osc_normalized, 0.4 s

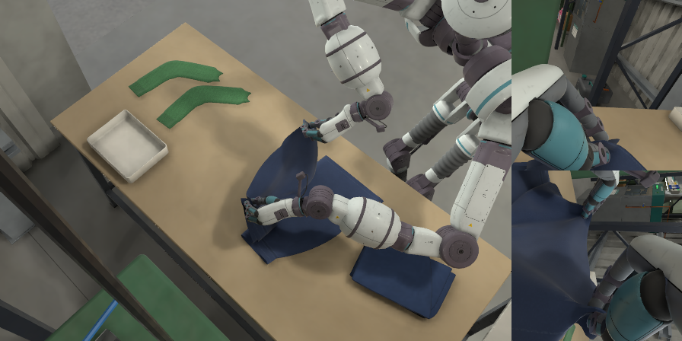R 601 -43 265, 33 -72 -61, 90 43 -1, 0, tips 21 51 150, 28 72 154, 6 71 154. L 880 98 148, 34 -71 -62, -92 -38 -7, 0, tips 22 -46 154, 29 -67 155, 6 -64 153. Base. Camera 1100 779 1677, -16 -46 -88, -93 37 -2

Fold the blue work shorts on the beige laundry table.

[-0.056, 0.097, -0.023, 0.000, 0.000, 0.000, 1.00, 0.000, 0.000, 0.000, 0.000, 0.000, 0.000, 0.000, 0.000, 0.000, -0.023, 0.042, -0.012, 0.000, 0.000, 0.000, 1.00, 0.000, 0.000, 0.000, 0.000, 0.000, 0.000, 0.000, 0.000, 0.000, 0.000, 0.000, 0.000]
